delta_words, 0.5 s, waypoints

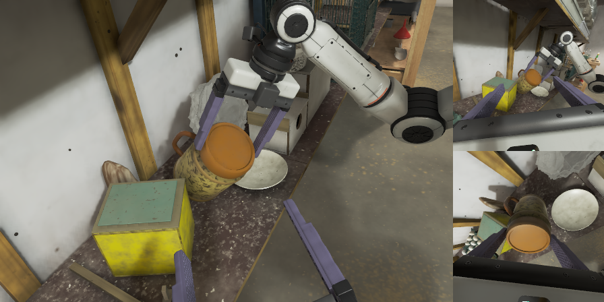R -33 401 535, -46 89 -2, 85 45 27, 112. L -17 319 249, -20 11 97, 93 -29 22, 128. Camera 583, -6 61 79, 100 9 0

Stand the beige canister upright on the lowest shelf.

R right 14 up 9 near 21 tipnear 22 cw 17 tipright 15 close 26 L right 7 down 64 away 71 tipnear 6 ccw 3 tipleft 7
